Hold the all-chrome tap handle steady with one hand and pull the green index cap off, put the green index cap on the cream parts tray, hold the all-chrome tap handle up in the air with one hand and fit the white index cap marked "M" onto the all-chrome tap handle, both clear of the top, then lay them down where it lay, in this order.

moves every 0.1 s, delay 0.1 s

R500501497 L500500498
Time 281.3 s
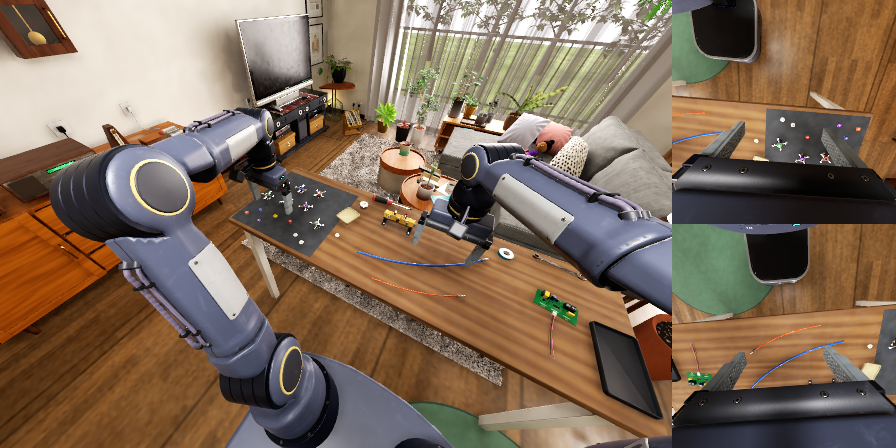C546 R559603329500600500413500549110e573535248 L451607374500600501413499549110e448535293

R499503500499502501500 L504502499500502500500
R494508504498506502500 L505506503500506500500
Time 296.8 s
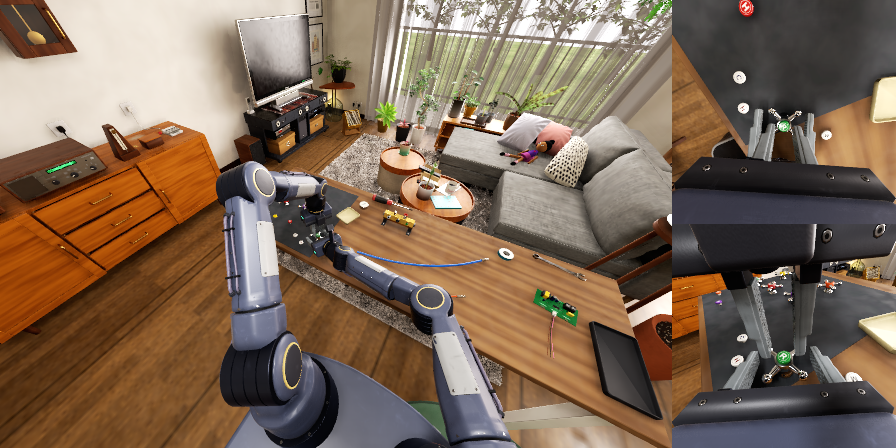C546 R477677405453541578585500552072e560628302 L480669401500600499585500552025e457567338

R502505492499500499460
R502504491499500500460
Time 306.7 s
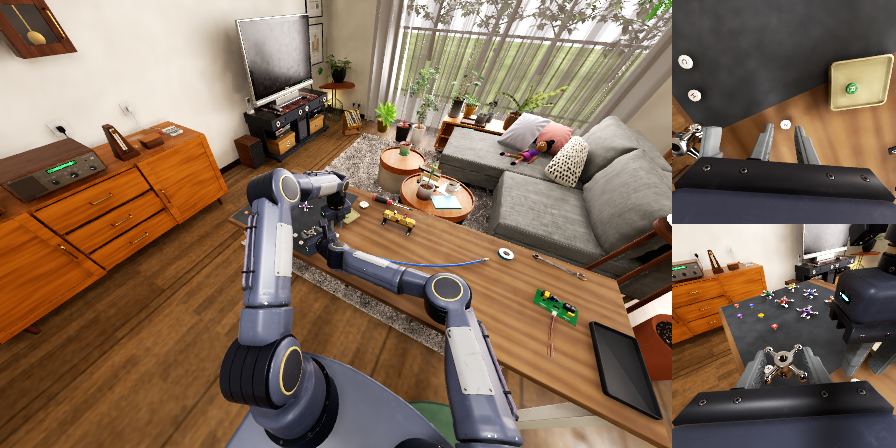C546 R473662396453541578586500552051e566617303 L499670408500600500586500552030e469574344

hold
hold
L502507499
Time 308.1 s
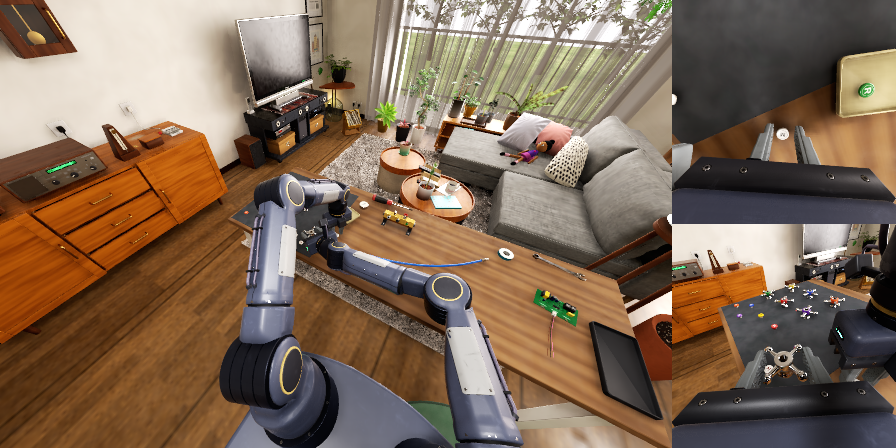C546 R473662396453541578586500552051e566617303 L500679408500600500586500552030e471579346

hold
hold
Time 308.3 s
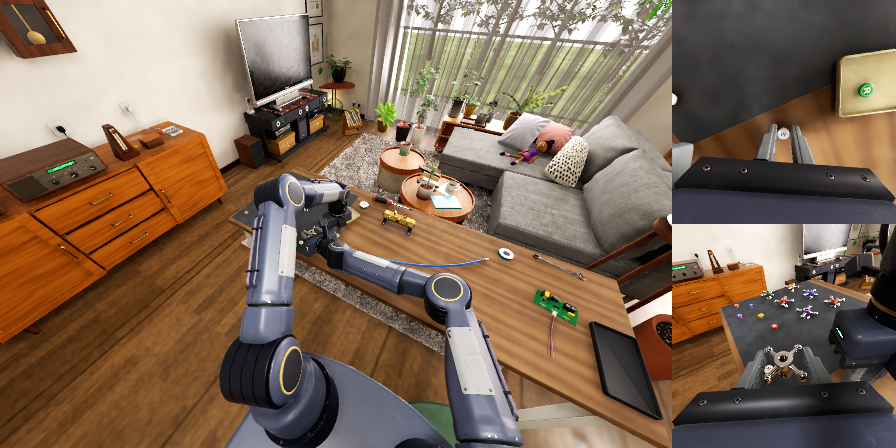C546 R473662396453541578586500552051e566617303 L500679408501600500586500552017e471579346

hold
L501500498500500501495
hold
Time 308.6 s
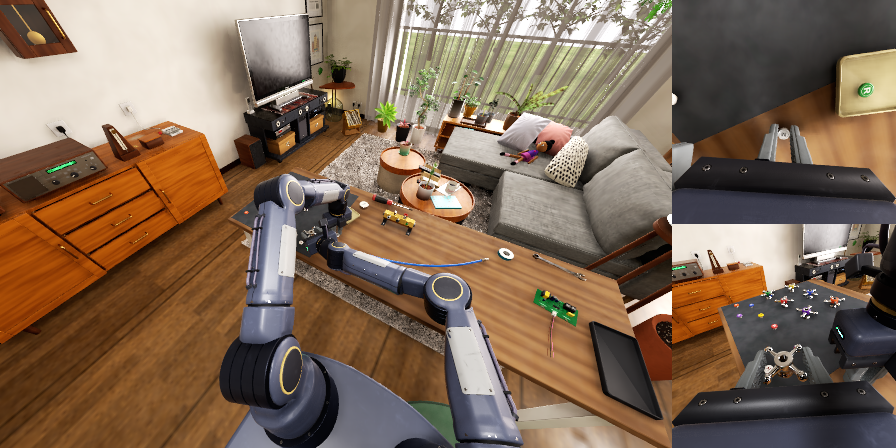C546 R473662396453541578586500552051e566617303 L500679408500600500586500552017e471579346

L501500499500500500500
hold
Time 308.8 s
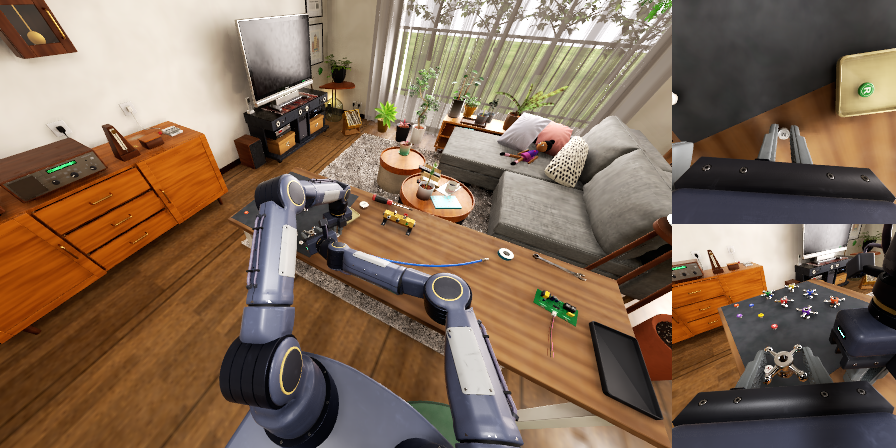C546 R473662396453541578586500552051e566617303 L500679408500600500586500552017e471579347

hold
L500495497
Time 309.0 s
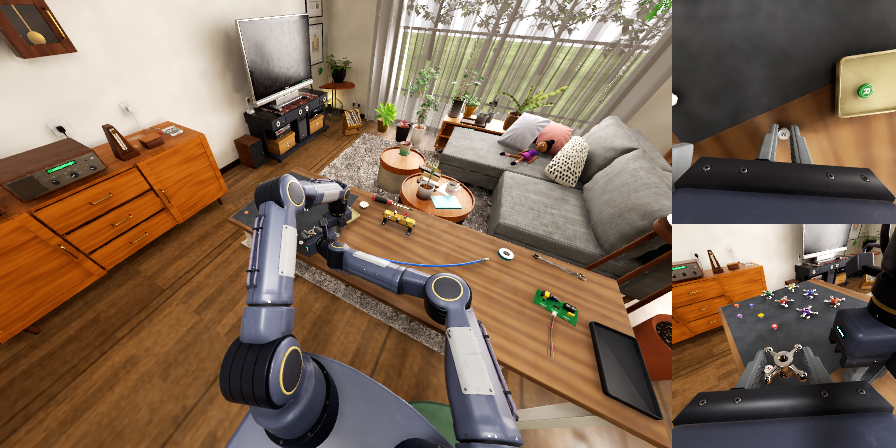C546 R473662396453541578586500552051e566617303 L500679408500600499586500552017e471579347

L499487497
L499474497
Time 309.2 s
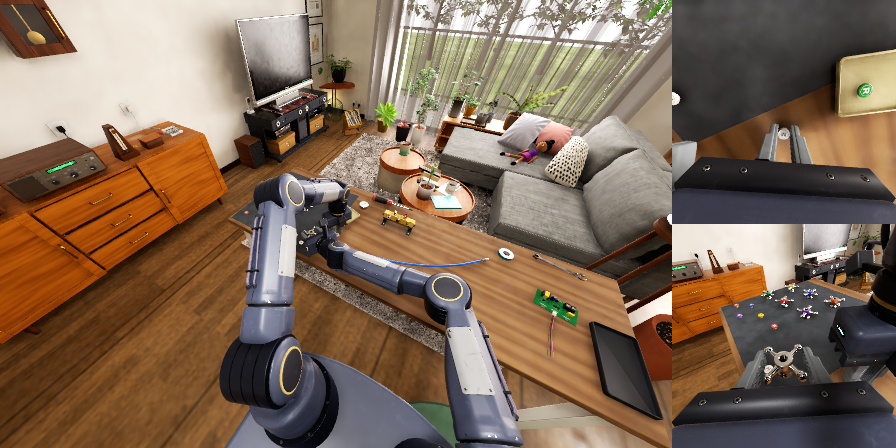C546 R473662396453541578586500552051e566617303 L499676408500600500586500552017e470578346

L498464496
L495456495
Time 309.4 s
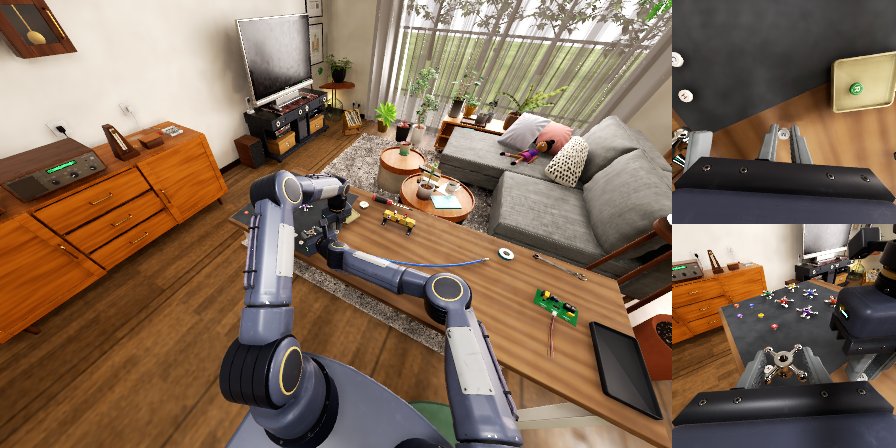C546 R473662396453541578586500552051e566617303 L499671408500600500586500552017e470576345

L491456492
L482463487
